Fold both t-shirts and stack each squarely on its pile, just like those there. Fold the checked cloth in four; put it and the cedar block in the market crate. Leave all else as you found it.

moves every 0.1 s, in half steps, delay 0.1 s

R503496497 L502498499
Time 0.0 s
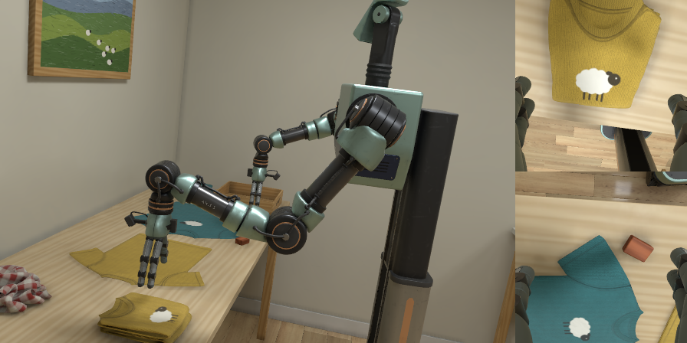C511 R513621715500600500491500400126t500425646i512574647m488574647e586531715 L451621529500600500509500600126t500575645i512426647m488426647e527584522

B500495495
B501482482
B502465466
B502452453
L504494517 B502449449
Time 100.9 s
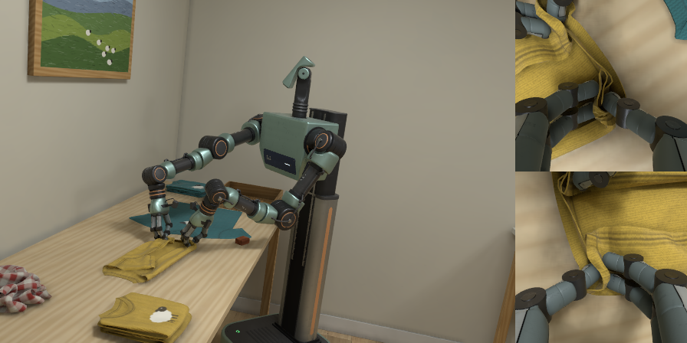C511 R432654676527594479462491408000t500492642i512509644m488509644e463576748 L456654671466592522574512566000t500508643i512491645m488491644e540626699

Rt500517491i500486494m500486494 Lt500483491i500514494m500514495
Rt500517491i500486494m500486495 Lt500483490i500514493m500514494
Ri500485494m500487495 Lt500482490i500515493m500515494
hold
Rt500517490i500485493m500486494
Rt500518490
hold
Ri500485493
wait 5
R505498503499498498500e511536507 L501500502500498503500
R504490502494498499500e519570510 L503490500499496506500
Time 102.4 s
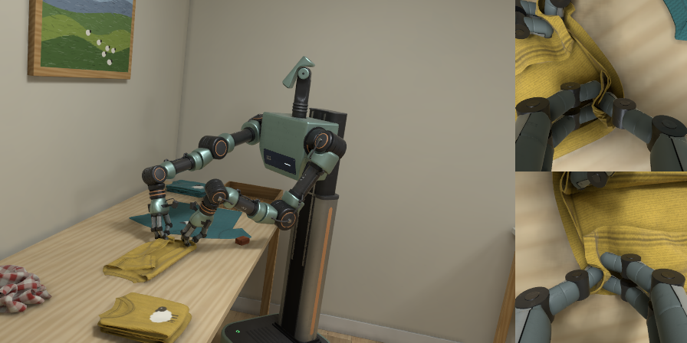C511 R432654677528594479462491408000t500493642i512507644m488506644e464579749 L456654671466592522574512566000t500506642i512492644m488492644e540626699

R502476499490496500500 L502476496496496511500
R502460499486496501500 L502462493494496515500t500484491i500513494m500513495
R502452496483496501500i500484493 L501454492492494519500t500490495i500509497m500508497
R501454494483496501500 L500452490492494519500t500495498i500505499m500504499
R498454491483496501500 L498456488493494516500
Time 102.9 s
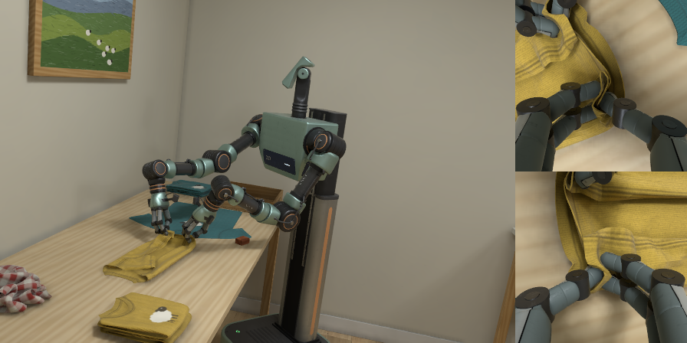C511 R432648675528592471465482408000t500493642i512507645m488506644e469592752 L456648669456588517570522568000t500507643i512492645m488493644e543628700

R497456490484496500500t500518490m500486493 L496456485494494515500t500494498m500505499
R496454488487496500500i500484492 L496456485496496514500t500493497
R496454485488498502500 L496454485494496512500i500506498
R497456487488498502500 L496456485494496512500t500492497m500506498
R497460487490498500500 L497460484495496509500
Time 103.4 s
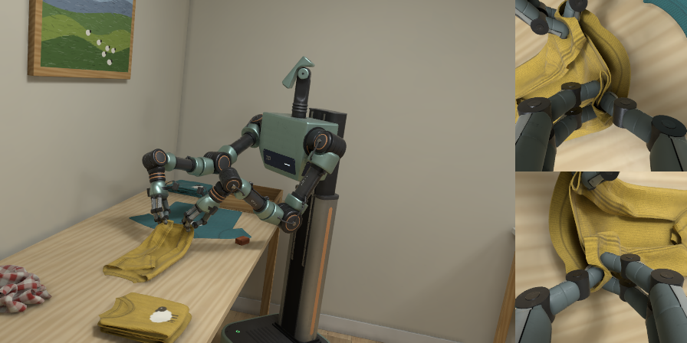C511 R430635671528587460468469411000t500493642i512507645m488505644e469592752 L454635665443582509562535570000t500507643i512492645m488493645e544628698

R497468490492498499500 L498468488496498508500
R499478493494498499500 L498478491i500507497
R502488499 L500488497500500503500t500492496
L500494500m500507497
hold
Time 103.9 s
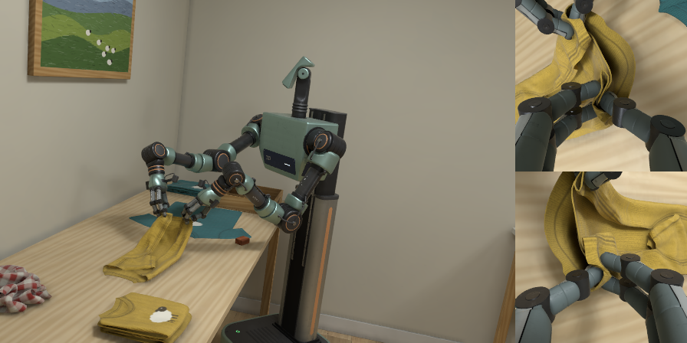C511 R429629669529585456469465412000t500493642i512507645m488505644e467590752 L454630662439579507560539570000t500507644i512492646m488493645e544628695

hold
hold
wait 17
B501501500
B505507498
R501498502 B513516495
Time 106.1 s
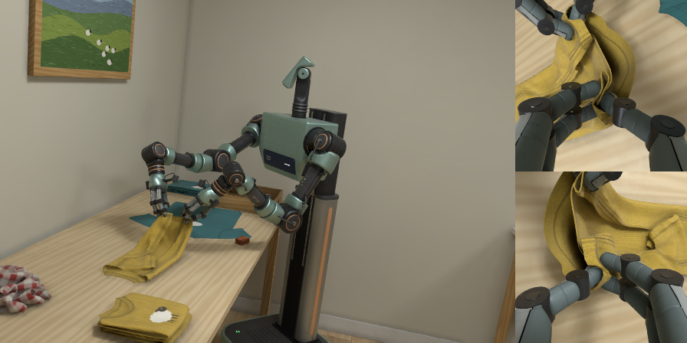C511 R429629668529585456469465412000t500494642i512507645m488505644e467590751 L453629662439579507560540570000t500507644i512492646m488493645e544628694

B520526492
B527535490
B533543489
B538548487
B541552485
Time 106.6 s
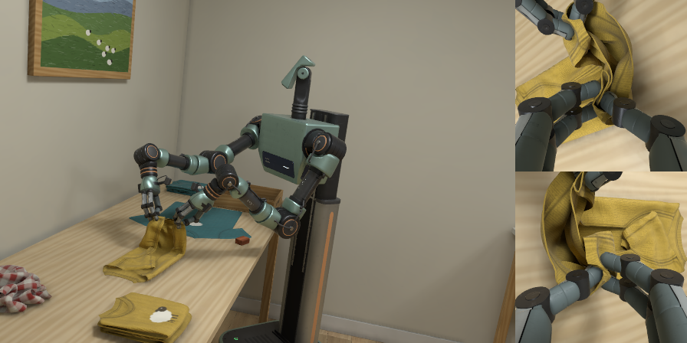C511 R423629649527585455466465413000t500494642i512507645m488505644e464590731 L447630642439579509562540568000t500507644i512492646m488493645e539627672

B543554484
B543554484
B540551485
B538548486
B534544488
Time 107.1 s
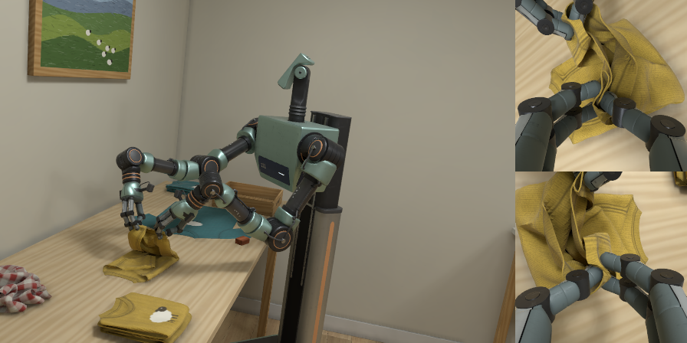C511 R414630624525585454461465415000t500494642i512507645m488505644e460590707 L438630616440579513566539564000t500507644i512492646m488493645e532628645

B528535490
B522528492
B514518495
B507509497
hold
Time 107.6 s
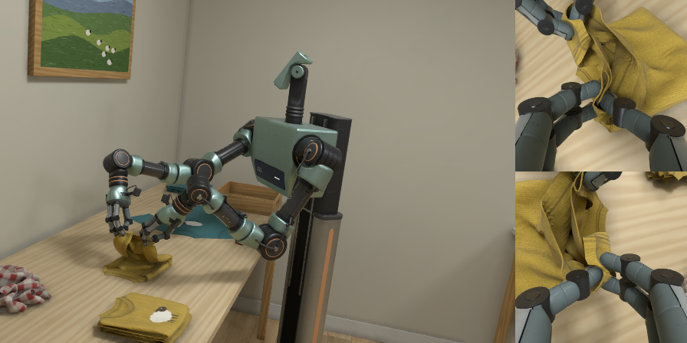C511 R408630609523585453459465416000t500494642i512507645m488506644e456591688 L431630600440579514567539562000t500507644i512492646m488493645e525628623

hold
Rt500518490
hold
hold
hold
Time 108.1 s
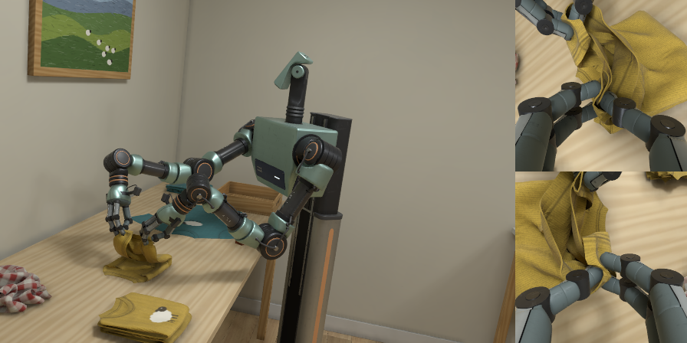C511 R408629610523585453459465416000t500494642i512507645m488506644e456590688 L431630601440579514567539562000t500507644i512492646m488493645e525628623

hold
hold
hold
hold
R502502499 L500502497503496497500
R501508494498502501500 L499508493506492498500
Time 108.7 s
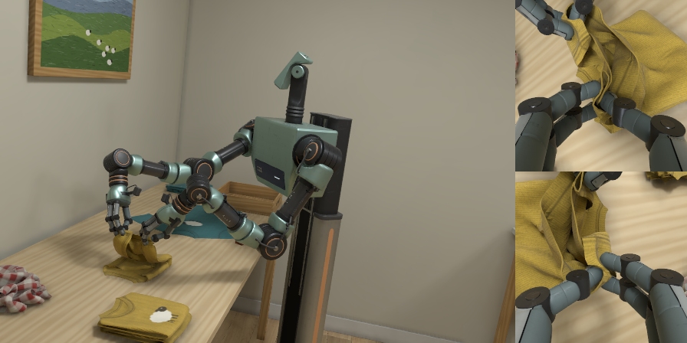C511 R408629610523585453459465416000t500494642i512507645m488506644e456590688 L431630601440579514567539563000t500507644i512492646m488493645e525627623

R498516488497502503500 L500516487511486494500
R497522484498504504500 L500524484514482491500
R498526481498504504500 L499526483516480492500
R496530483497504505500 L499528486518480490500
R497530487495504504500 L499530486518478490500
